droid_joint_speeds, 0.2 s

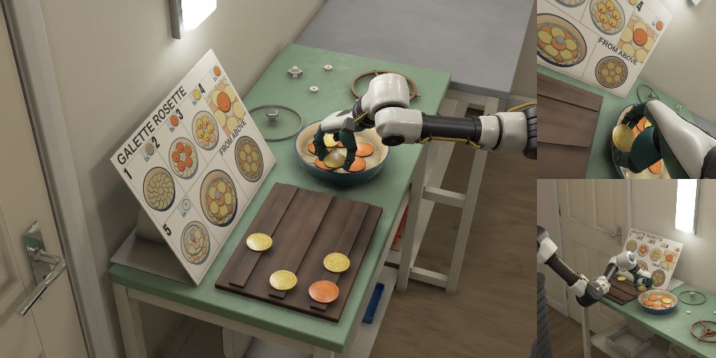R joints 8 39 92 12 -74 48, 459 -523 80, 0 0 -100, 70 -71 0, 44, tips 15 18 124, 24 76 125, 6 76 125, -10 42 56, -22 41 51. Torso joints 430. Base. Camera 694 721 1033, -6 -78 -63, -100 7 0

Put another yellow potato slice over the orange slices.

[-0.27, 0.55, -0.20, 0.36, 0.20, 0.56, 0.70, 0.000, 0.000, 0.000, 0.000, 0.000, 0.000, 0.000, 0.000, 0.000, 0.000, 0.000, 0.000, 0.000, 0.000, 0.000, 0.000, 0.000, 0.000, 0.00]
